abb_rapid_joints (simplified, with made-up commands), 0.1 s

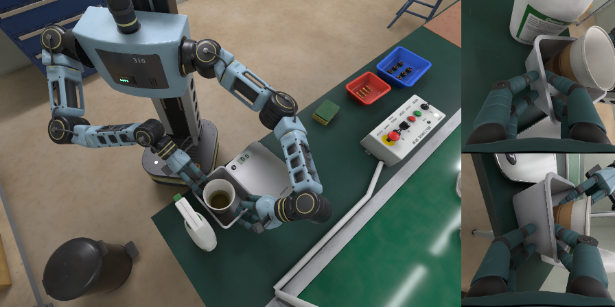R joints 59 -3 -76 97 27 -58 51, 426 262 53, 44 72 -53, 48 32 82, 20, tips 19 -11 132, 19 26 132, -19 30 132, -19 -11 131. L joints 64 62 -49 59 114 -103 41, 505 398 57, 0 -68 -74, -74 -50 46, 1, tips 19 11 131, 19 -6 130, -19 -6 131, -19 11 131. Torso joints 492. Camera 650 366 723, -46 -4 -89, -11 99 2
T_ROB_R: MoveAbsJ [58.8,-3.1,-75.6,96.5,27.3,-58.1,50.7], v10, fine, tool0;
T_ROB_R: g_MoveTo 20.0;
T_ROB_R: Set_thumb [18.6,-10.6,131.6];
T_ROB_R: Set_index [18.6,25.6,131.8];
T_ROB_R: Set_middle [-18.6,29.9,131.7];
T_ROB_R: Set_ring [-18.6,-10.8,131.5];
T_ROB_L: MoveAbsJ [64.4,62.4,-48.9,58.6,113.6,-102.8,41.5], v10, fine, tool0;
T_ROB_L: g_MoveTo 1.3;
T_ROB_L: Set_thumb [18.6,11.2,130.6];
T_ROB_L: Set_index [18.6,-6.2,129.6];
T_ROB_L: Set_middle [-18.6,-6.2,130.8];
T_ROB_L: Set_ring [-18.6,11.2,131.0];
Set_torso [491.5];

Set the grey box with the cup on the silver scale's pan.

T_ROB_R: MoveAbsJ [58.7,-3.0,-75.6,96.6,27.1,-58.1,50.8], v10, fine, tool0;
T_ROB_R: g_MoveTo 12.3;
T_ROB_R: Set_thumb [18.6,-6.1,130.1];
T_ROB_R: Set_index [18.6,20.1,130.2];
T_ROB_R: Set_middle [-18.6,24.4,130.2];
T_ROB_R: Set_ring [-18.6,-6.9,129.5];
T_ROB_L: MoveAbsJ [64.5,62.4,-48.9,58.4,113.6,-102.9,41.4], v10, fine, tool0;
T_ROB_L: g_MoveTo 0.0;
T_ROB_L: Set_thumb [18.6,8.1,129.4];
T_ROB_L: Set_index [18.6,-3.3,128.1];
T_ROB_L: Set_middle [-18.6,-1.5,128.6];
T_ROB_L: Set_ring [-18.6,5.1,128.7];
